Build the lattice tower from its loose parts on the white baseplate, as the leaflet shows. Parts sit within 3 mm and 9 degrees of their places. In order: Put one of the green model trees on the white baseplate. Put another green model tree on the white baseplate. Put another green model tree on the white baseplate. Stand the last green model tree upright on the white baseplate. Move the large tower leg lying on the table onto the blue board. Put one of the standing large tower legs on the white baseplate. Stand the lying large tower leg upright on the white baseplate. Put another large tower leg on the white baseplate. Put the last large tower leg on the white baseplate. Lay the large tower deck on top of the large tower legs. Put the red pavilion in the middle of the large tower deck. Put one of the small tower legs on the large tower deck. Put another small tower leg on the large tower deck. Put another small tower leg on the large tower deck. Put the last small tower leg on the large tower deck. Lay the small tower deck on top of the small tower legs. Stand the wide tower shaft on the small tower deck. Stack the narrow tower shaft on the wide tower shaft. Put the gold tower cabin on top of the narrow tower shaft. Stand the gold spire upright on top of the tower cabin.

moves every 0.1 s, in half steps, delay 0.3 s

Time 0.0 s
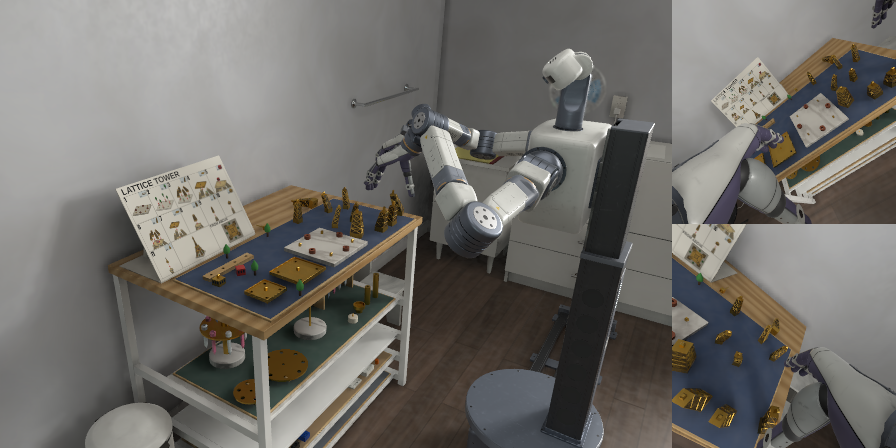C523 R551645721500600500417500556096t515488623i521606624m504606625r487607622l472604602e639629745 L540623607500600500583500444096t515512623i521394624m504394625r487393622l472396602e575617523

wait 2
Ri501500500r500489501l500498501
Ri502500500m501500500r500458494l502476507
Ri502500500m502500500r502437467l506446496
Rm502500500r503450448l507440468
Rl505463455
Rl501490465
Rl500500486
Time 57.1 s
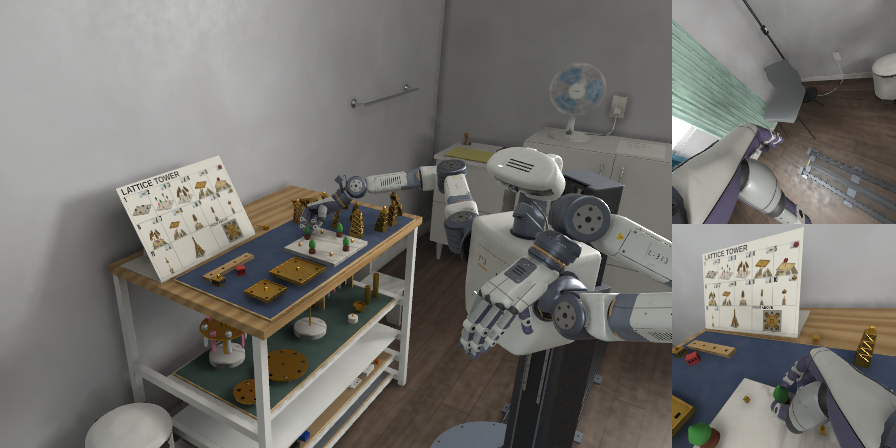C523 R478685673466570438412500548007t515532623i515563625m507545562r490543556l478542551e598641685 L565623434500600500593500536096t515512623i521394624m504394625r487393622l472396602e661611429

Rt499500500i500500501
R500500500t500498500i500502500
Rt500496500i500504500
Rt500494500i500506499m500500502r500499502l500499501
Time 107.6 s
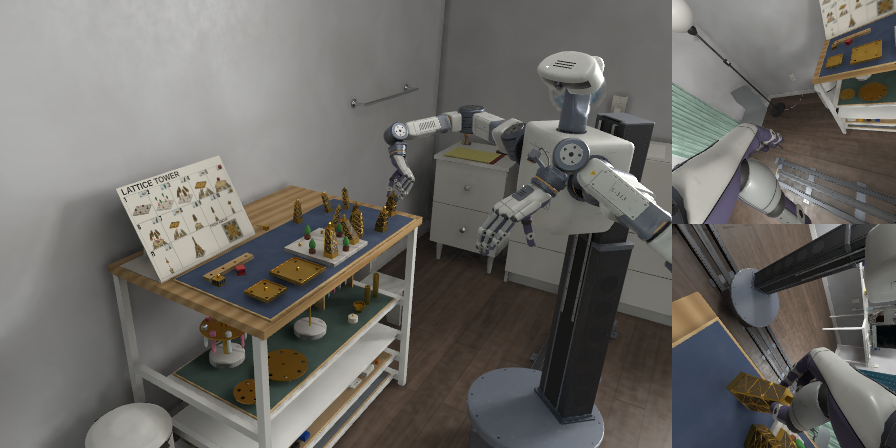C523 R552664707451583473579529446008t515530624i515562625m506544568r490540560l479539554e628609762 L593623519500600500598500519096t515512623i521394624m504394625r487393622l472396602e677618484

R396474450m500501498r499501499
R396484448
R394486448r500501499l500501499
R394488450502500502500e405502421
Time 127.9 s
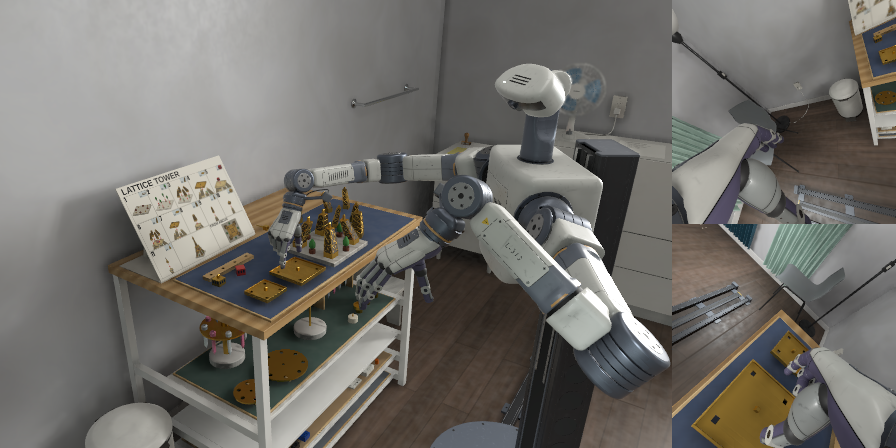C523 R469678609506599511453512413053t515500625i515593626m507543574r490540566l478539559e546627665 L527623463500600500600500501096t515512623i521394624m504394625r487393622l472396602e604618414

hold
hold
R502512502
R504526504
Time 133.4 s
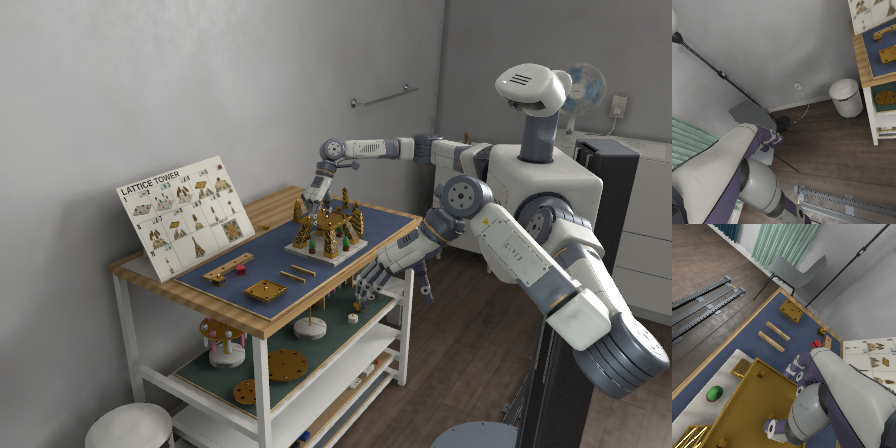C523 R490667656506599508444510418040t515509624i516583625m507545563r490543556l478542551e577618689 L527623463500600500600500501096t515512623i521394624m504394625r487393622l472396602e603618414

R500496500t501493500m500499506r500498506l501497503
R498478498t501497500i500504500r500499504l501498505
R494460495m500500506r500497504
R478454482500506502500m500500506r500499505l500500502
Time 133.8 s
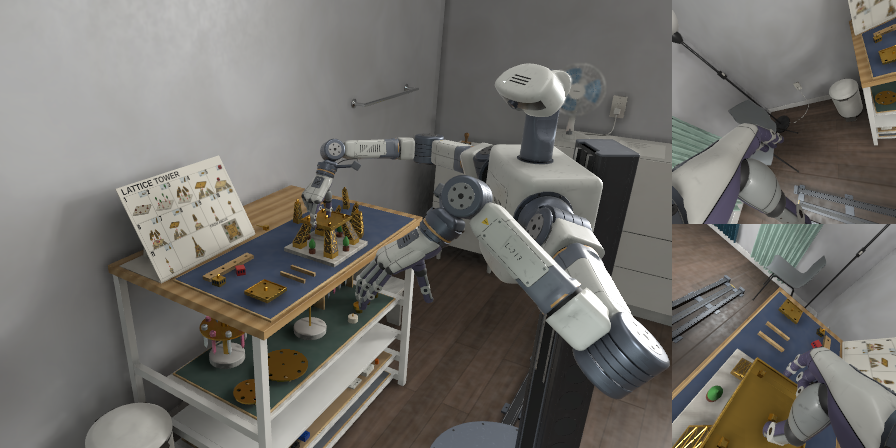C523 R490667656506600508444510418047t514505624i515588626m507545563r490543556l478541551e577618689 L527623463500600500600500501096t515512623i521394624m504394625r487393622l472396602e603618414

R457464468502512504500t500506500i500494500r500499505l500500504
R432490449503518508500t500512500i500488500r500501504
R415514440505522511500t500512500i500489500
R408530435505526511500t500511500i500489500e431510459
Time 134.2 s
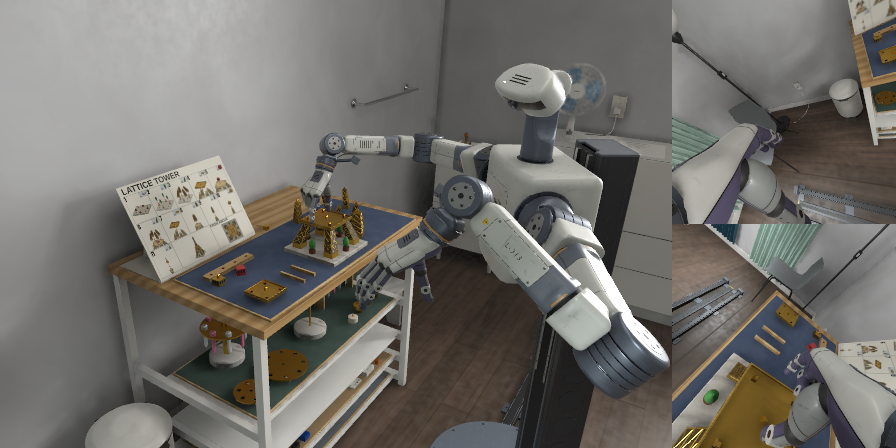C523 R488661654505600508443509418052t515501624i515592626m507544571r490539562l479539556e576617689 L528623463500600500600500501096t515512623i521394624m504394625r487393622l472396602e603618414

R404532433505528511500t500501500i500498500
R404532433505528513500t500507499i500491499m500500499r500500498l500500499
R406532431507526513500t500502500i500497500m499500501r499500500l500500501
R406532431507526513500t500503500r499500500l500500501
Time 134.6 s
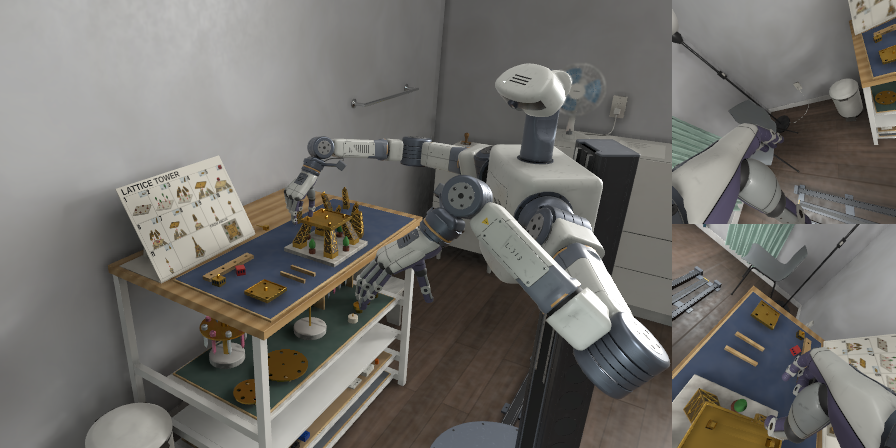C523 R473662644501600510432508427032t515514625i515579626m507544574r490540566l479539559e564619683 L527623463500600500600500501096t515512623i521394624m504394625r487393622l472396602e604618414

R404532431509526513500t500506499i500494499m500499500r500500499l501500500
R404536431509528511500t500501500i500501500m500499500r501500500l501500500
R406536433509526511500e429506403
R413542438509526511500m500500501r500500501e433506397
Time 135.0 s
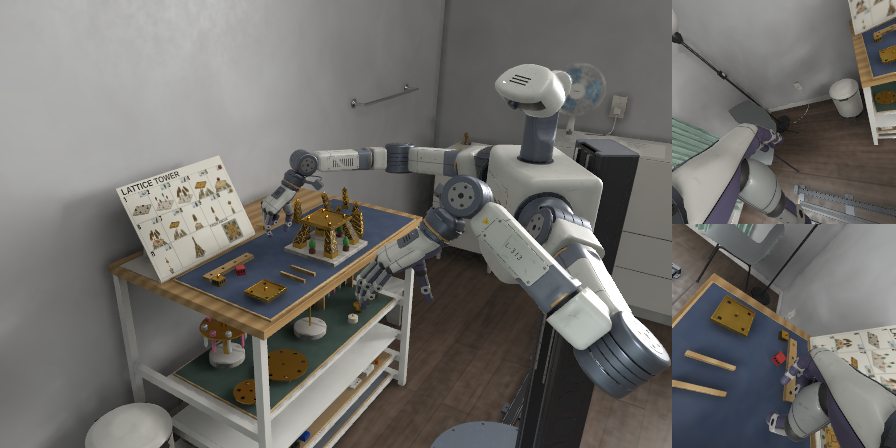C523 R455668631496599513420505441026t515518624i515574625m506544574r490540566l478539560e550621671 L527623463500600500600500501096t515512623i521394624m504394625r487393622l472396602e604618414

R423546447509524511500
R451554469507520509500
R479554492507516507500
R495538506
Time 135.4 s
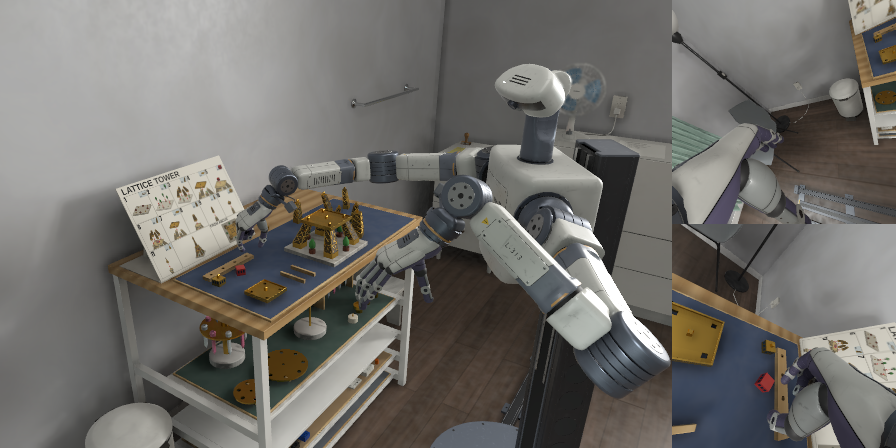C523 R437675618493598520410503456024t515520624i516575625m506543574r490540566l479539559e536623653 L527623463500600500600500501096t515512623i521394624m504394625r487393622l472396602e604618414

R500516504
hold
hold
hold
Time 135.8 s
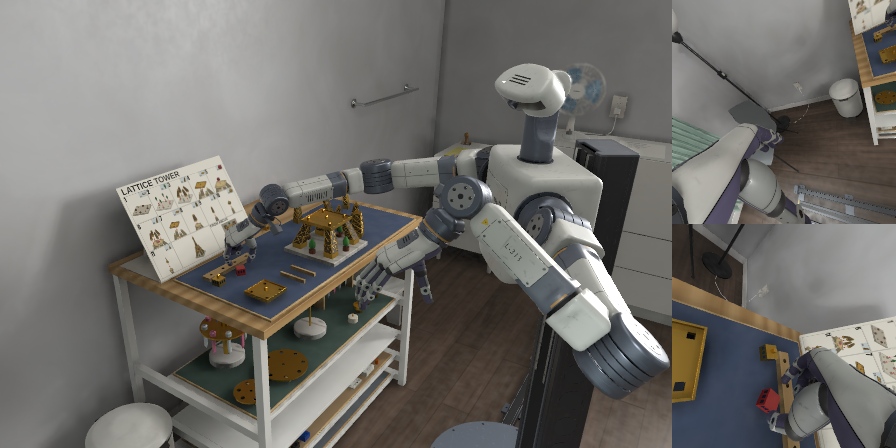C523 R430684614492597525406501466025t515519624i516575625m506543575r490540566l479539560e532627642 L527623463500600500600500501096t515512623i521394624m504394625r487393622l472396602e603618414

hold
R500512504
R499522506
R499528506
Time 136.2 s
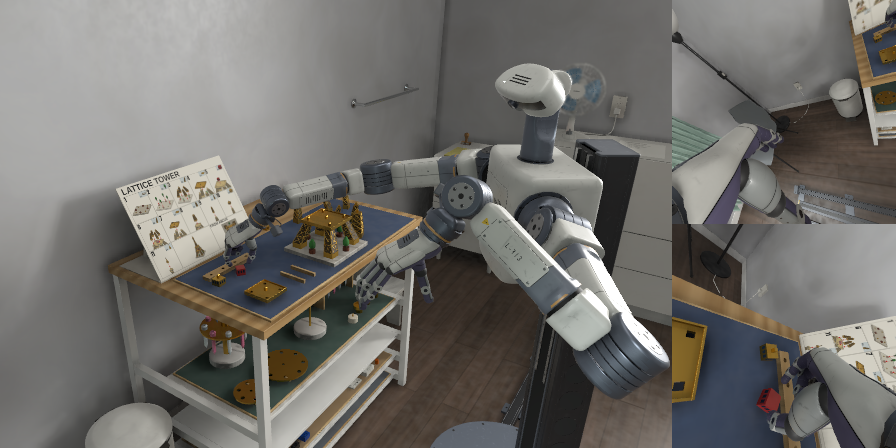C523 R430684614491596525406500466025t515519624i516575625m506543575r490540566l479539560e532627642 L527623463500600500600500501096t515512623i521394624m504394625r487393622l472396602e603618414

R499526506t500505500i499495500
R497522506
R498518504t500502500i500498500
R500512502t500507499i501493499m500500498r500500499l500500499
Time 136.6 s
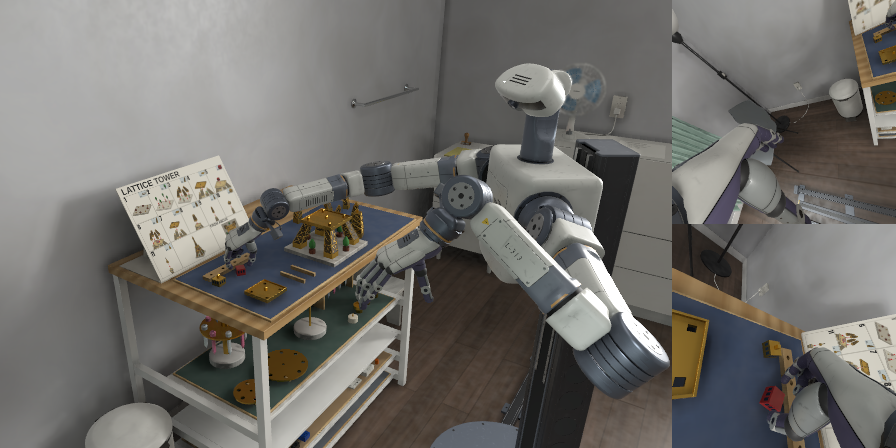C523 R430688615491596525406500466025t515519624i516575625m506543575r490540566l479539560e532628642 L527623463500600500600500501096t515512623i521394624m504394625r487393622l472396602e603618414

R500506502t500502499i500496499m500501500l500500499
Rt501507499i501492499m500500498r500500498l500500498
Rt500502501i500497501m500500501r500500501l500500501
Rt500498501i500500501r500500501
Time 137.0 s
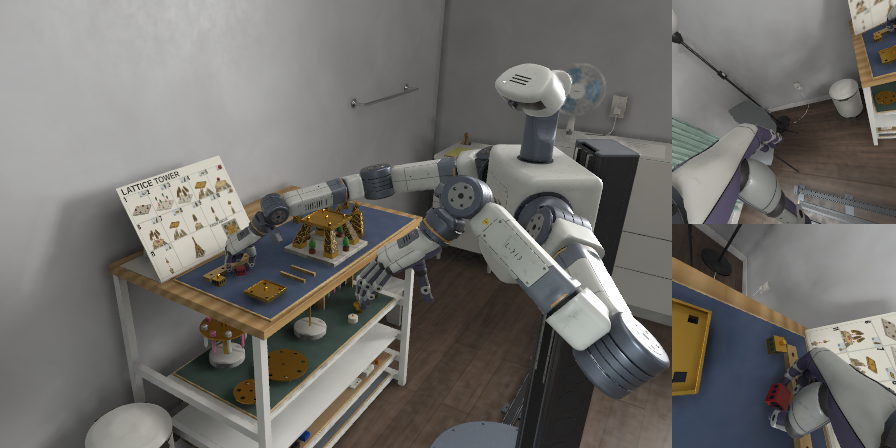C523 R430691616491596525406500466018t515524624i515570625m506543574r490540566l479539559e533630641 L527623463500600500600500501096t515512623i521394624m504394625r487393622l472396602e603618414

Rt500502499i500497499m500500501l500500501
Rt501510497i501490497m500500497r500500497l500500498
R500498500t501519495i502482494l501500497
R500484500m500500497r500500497
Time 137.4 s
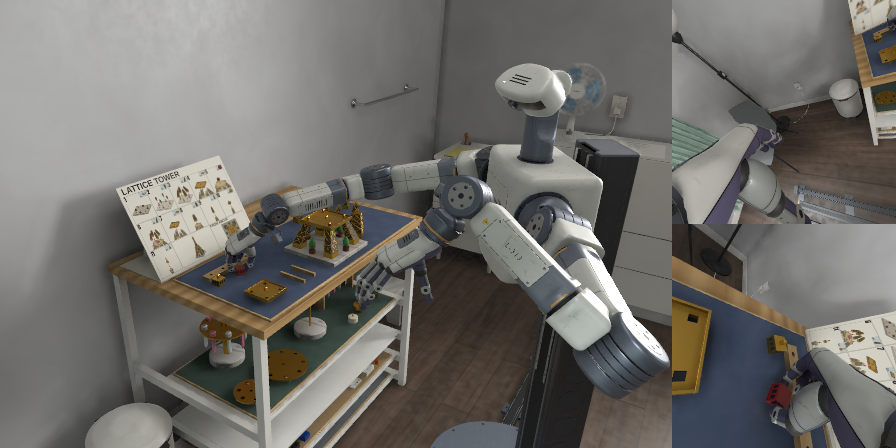C523 R430691616491596525406500466013t515527625i516566626m506543574r490540566l479539559e533630641 L527623463500600500600500501096t515512623i521394624m504394625r487393622l472396602e603618414

R504468502m500500497r500500497l501501497
R521456514498494500500m500500497r500500497
R542452528498488500500m500500497r500500497l500500498
R562450546500482500500m500500497r500500497l500500498e549472601
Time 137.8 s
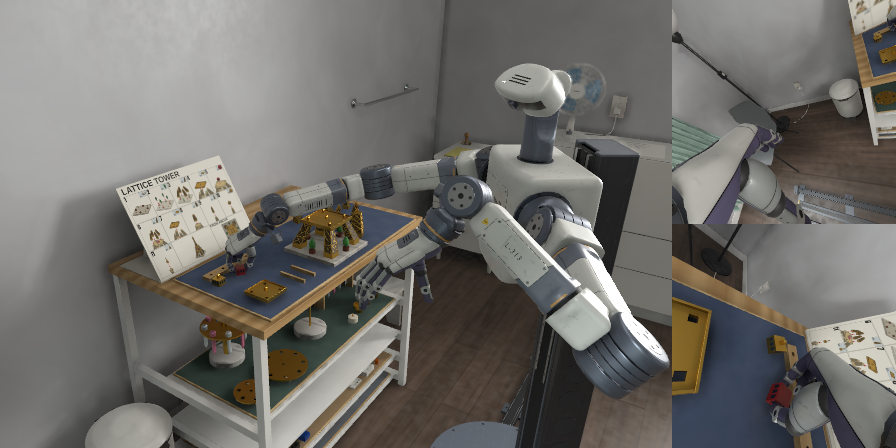C523 R430691616491596525406500466010t515529624i515564625m506543571r490540563l479539557e533630641 L527623463500600500600500501096t515512623i521394624m504394625r487393622l472396602e603618414

R577452555500478500500
R587452562500478500500m500500497r500501498l500501498
R589452563498478498500
R589452563500478498500
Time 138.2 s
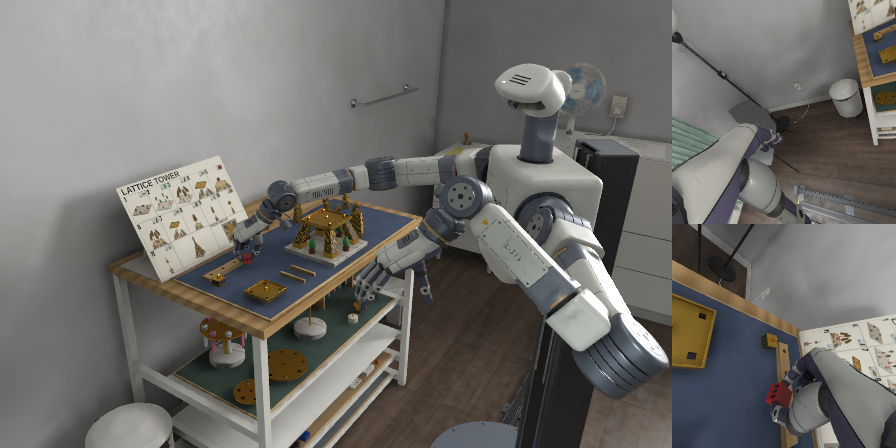C523 R436682621489596524408500460010t515529624i515564625m507543567r490540559l479540554e538626654 L527623463500600500600500501096t515512623i521394624m504394625r487393622l472396602e603618414

R589452563500476498500m500501498r499501499l500501499
R589452561500476498500
R589452563498476498500
R589452563498476498500m500501500r500501499
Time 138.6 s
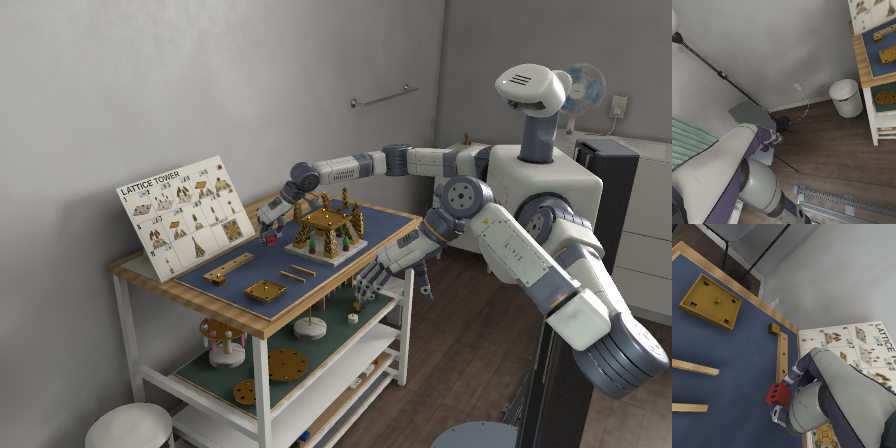C523 R453672633486596522415500447010t515529624i515564625m507543564r490541558l479541552e553622673 L527623463500600500600500501096t515512623i521394624m504394625r487393622l472396602e603618414

R589452563498476498500
R587452562500476498500
R587454562500478498500
R585464560500478500500
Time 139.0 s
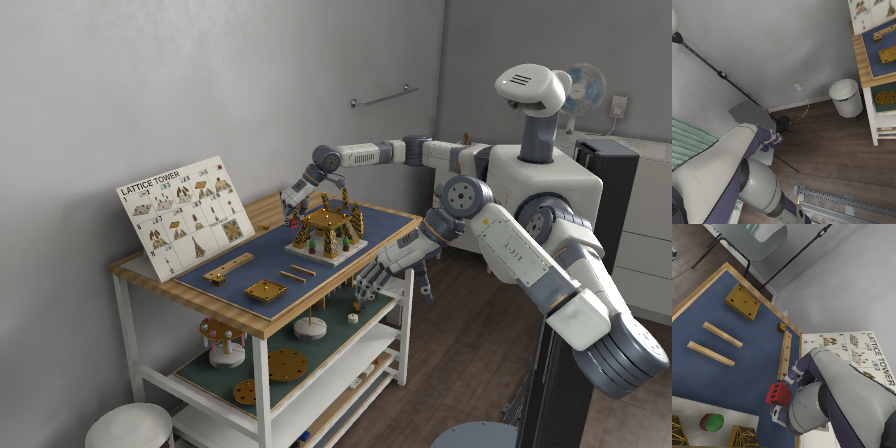C523 R468664643483596520423500436011t515529624i515564625m507544563r490542557l478542551e570617686 L527623463500600500600500501096t515512623i521394624m504394625r487393622l472396602e603618414

R577482553498480500500
R555510539498482498500
R530532523500486498500
R509532509500492498500
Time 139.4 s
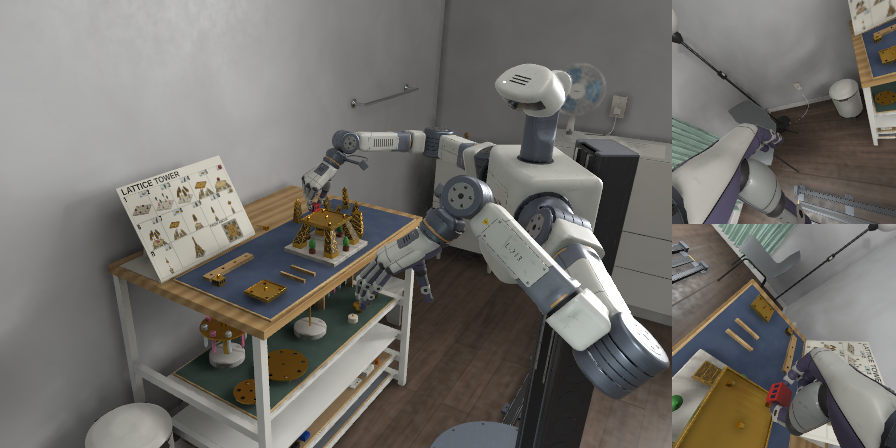C523 R485655655480596518434500425011t515529624i515564625m507545563r490542556l478542551e587613693 L527623463500600500600500501096t515512623i521394624m504394625r487393622l472396602e603618414

hold
hold
hold
hold
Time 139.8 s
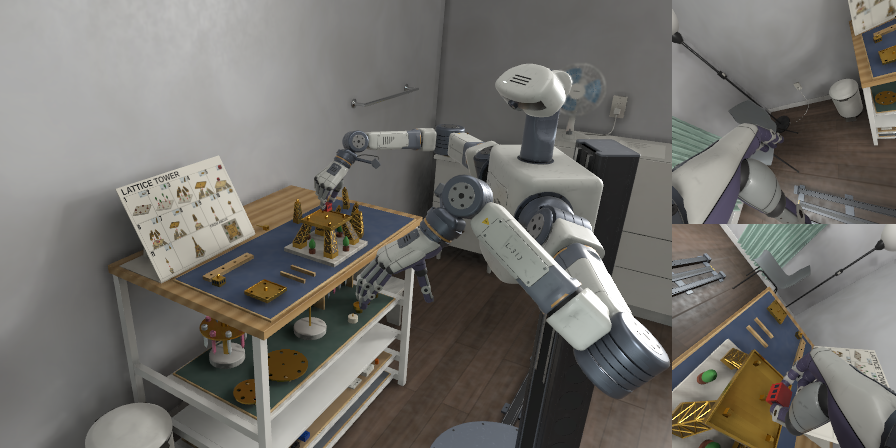C523 R494657661478596515443500418011t515529624i515564625m507545563r490542556l478542551e595612695 L528623463500600500600500501096t515512623i521394624m504394625r487393622l472396602e603618414

R500512500500504498500
R500522500502508498500
R502526500502508498500
R502518500
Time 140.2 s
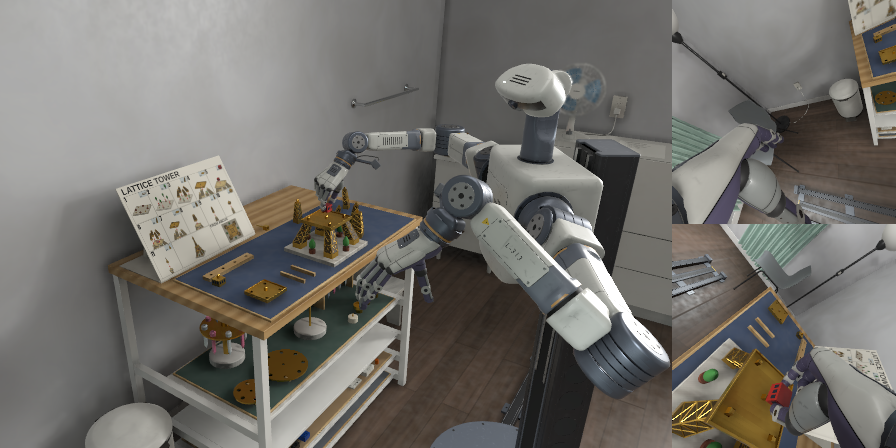C523 R494658661479597515443500418011t515529624i515564625m507545563r490542556l478542551e595612695 L528623463500600500600500501096t515512623i521394624m504394625r487393622l472396602e603618414

R502516500
R500516500
R500516500
R500516502
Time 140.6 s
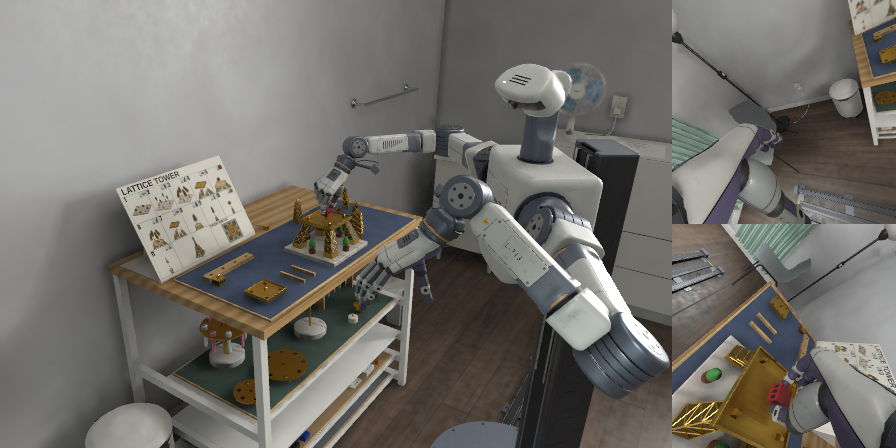C523 R494662662481597517440502420011t515529624i515564625m507545563r490542556l478542551e595612695 L527623463500600500600500501096t515512623i521394624m504394625r487393622l472396602e603618414

hold
hold
R500502500
hold
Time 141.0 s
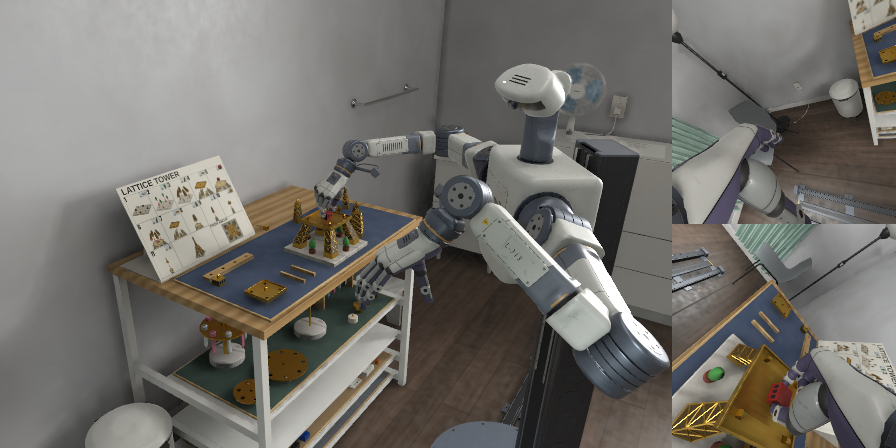C523 R494665661481597517440502420011t515529624i515564625m507545563r490542556l478542551e595613695 L527623463500600500600500501096t515512623i521394624m504394625r487393622l472396602e603618414

hold
Rt500508498i501492498
R500500500t501500500i500499500
Rt500498500i500502500
Rt500496500i500504500
Rt500493500i500507500m500500502r500499502l500499501
R500496500i500507500m500499507r500499504l500499504
R504482498i500504500m500498508l500499503
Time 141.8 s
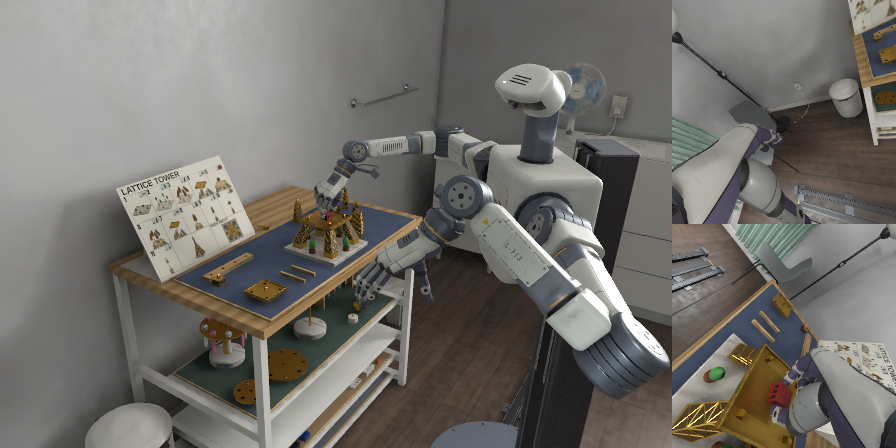C523 R494665661481597517440502420014t515527624i515566625m507545563r490542556l478542551e595613695 L527623463500600500600500501096t515512623i521394624m504394625r487393622l472396602e603618414

R508464497m500499507r500499506l501498503
R512452503498506502500m500500504l501498503
R515454513498514502500m500500503r500499505l501499503
R517476532496524504500r500500502
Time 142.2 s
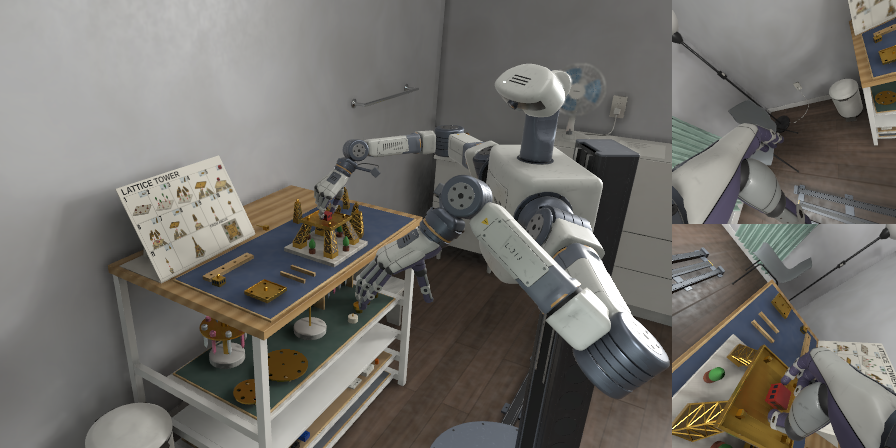C523 R495664661481597517440502420023t514521624i515573625m507543570r490541560l478540555e595613695 L527623463500600500600500501096t515512623i521394624m504394625r487393622l472396602e603618414

R516498548495532506500t500503500i500497500r500500502l500500502
R515514556493538505500t501504500i501496500r500500501
R513516555493538505500t500502500i500497500
R513516555495536508500t500505499i500496499r500500499
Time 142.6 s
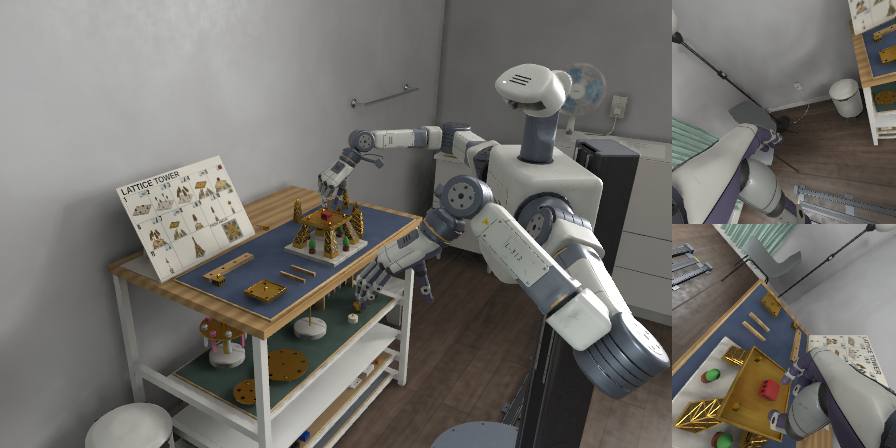C523 R498657665481597517431499427023t514520624i515573625m507543574r490540565l479539558e599610696 L527623463500600500600500501096t515512623i521394624m504394625r487393622l472396602e603618414

R513516555497536508500t500499500i499501500r500501500
R515516558497538508500t501504499i501496499m500500499r500500499l500501500
R515516558497538508500t501509498i501491498m500500497r500500497l501501498e532492501
R515516558497538510500t501511498i501489498e530496499
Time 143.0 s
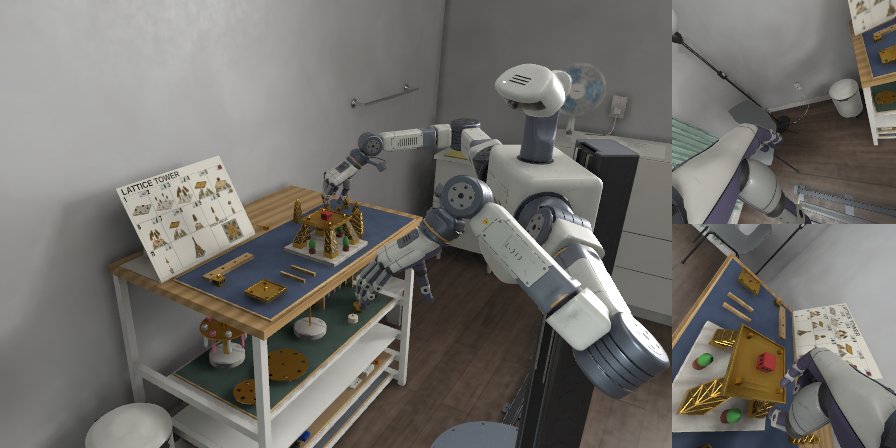C523 R500660676481596518415493447016t515525624i515569625m507543574r490540566l479539559e608608696 L527623463500600500600500501096t515512623i521394624m504394625r487393622l472396602e603618414

R513514557497536510500t499495501i499505501m499500502r500500501l500500501
R513516555497536508500t499491502i499509502m499500502
R513516555499536508500m500500502
R513518555499538508500
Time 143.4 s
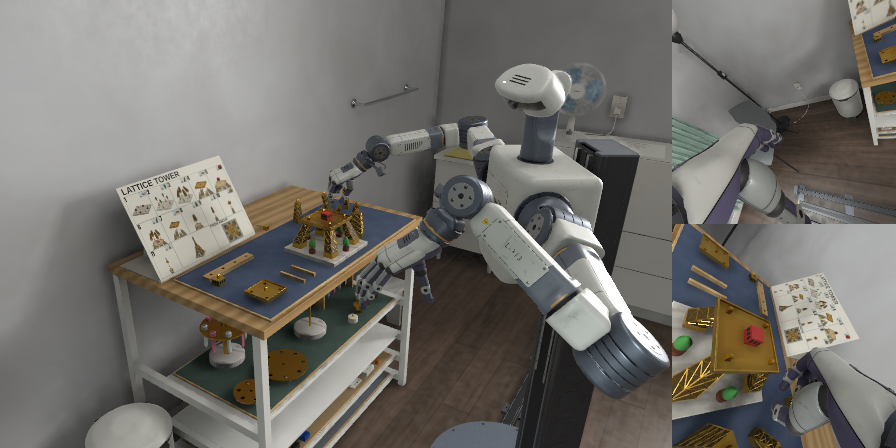C523 R503662686481596521406488467005t516532622i516561623m507543571r490540563l479539557e614606696 L527623463500600500600500501096t515512623i521394624m504394625r487393622l472396602e603618414

R511520553501538508500
R508526547501536508500
R503530536501532508500
R500522522
